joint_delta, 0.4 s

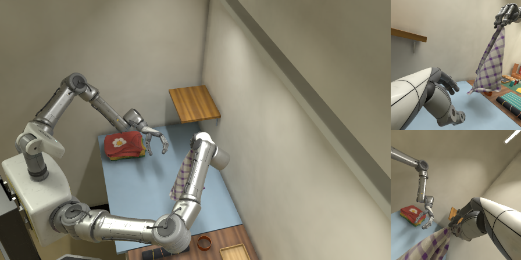R joints 100 82 -76 96 150 -49 -43, 648 -221 1278, 18 42 -89, 31 83 45, 0, tips 20 57 130, 28 61 137, 5 49 131, -11 51 131. L joints 96 56 -126 99 53 31 90, 648 68 1003, -34 -70 -63, -81 55 -18, 49, tips 13 -18 134, 25 -84 136, 7 -84 135, -11 -84 132. Torso joints 717. Base. Camera -132 -1042 2435, 50 54 -68, 77 -63 7

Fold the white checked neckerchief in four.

R424439620406503345442500t502519488i493477489m501500499r500500500 L500500500500500501500499t499500500i500500500m500500500r500500500 B500500500
